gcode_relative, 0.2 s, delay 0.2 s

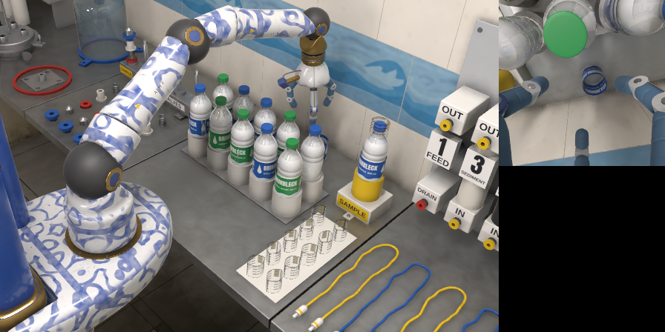R 690 -25 213, 11 0 -99, 68 73 8, 83, tips 0 -50 147, 43 24 147, -43 25 147. Base. Camera -342 -814 1027, 56 55 -62, 72 -69 4

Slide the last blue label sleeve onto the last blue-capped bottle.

G91 G1 X23.3 Y6.5 Z-38.8 A1.2 B-3.2 C-6.0 S84.0
